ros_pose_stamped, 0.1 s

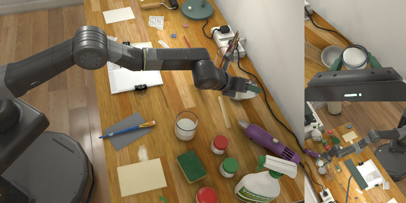R 616 -771 96, 58 -62 -53, -23 -75 62, 71. Camera -77 -783 871, 48 30 -82, 53 -85 0
pose: {position: {x: 0.6163, y: -0.7709, z: 0.0961}, orientation: {x: 0.876, y: 0.003, z: 0.329, w: 0.354}}
gripper: {position: 0.0714}

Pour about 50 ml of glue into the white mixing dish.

pose: {position: {x: 0.6164, y: -0.7754, z: 0.0957}, orientation: {x: 0.875, y: 0.033, z: 0.318, w: 0.364}}
gripper: {position: 0.0613}
